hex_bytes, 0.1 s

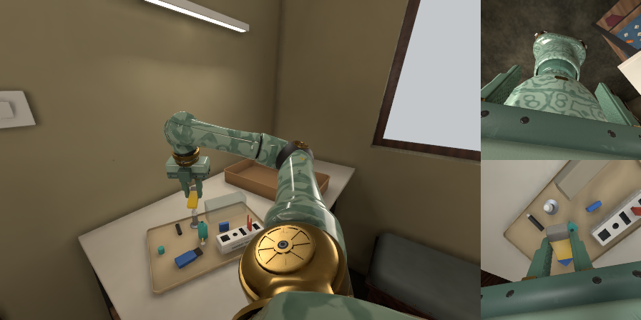R -143 302 508, 1 98 20, 100 0 -4, 27. L -187 235 -98, 12 99 -1, 16 -1 99, 110. Base. Head -81 21. Camera 470, 0 36 93, 100 0 0

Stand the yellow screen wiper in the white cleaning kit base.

8218E080278E924930D88800800800800800800000800800800800800
